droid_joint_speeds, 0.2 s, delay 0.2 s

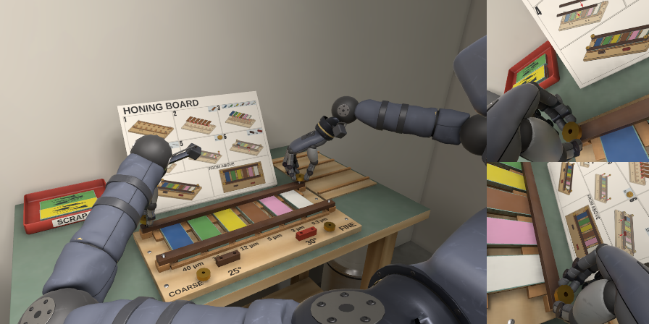R joints 96 36 -93 73 106 -56 -20, 658 -139 50, 0 0 -100, 60 80 0, 19, tips 16 28 124, 22 62 126, 4 63 125, -12 55 122, -27 57 110. L joints 70 49 -54 95 49 -86 48, 631 303 50, 0 0 -100, -97 -23 0, 20, tips 15 -28 124, 21 -64 126, 4 -62 125, -13 -57 122, -28 -59 109. Torso joints 578. Base. Camera -68 403 496, 82 -41 -41, -44 -90 1

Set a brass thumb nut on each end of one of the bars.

[0.14, 0.07, -0.22, 0.31, -0.45, 0.25, 1.03, 0.95, 0.000, 0.000, 0.000, 0.000, 0.000, 0.000, 0.000, 0.000, 0.000, 0.000, 0.000, 0.000, 0.000, 0.000, 0.000, -0.06, 0.11, 0.07, -0.04, 0.33, 0.35, -0.68, 0.95, 0.000, 0.000, 0.000, 0.000, 0.000, 0.000, 0.000, 0.000, 0.000, 0.000, 0.000, 0.000, 0.000, 0.000, 0.000, 0.000, 0.000, 0.000, 0.00]
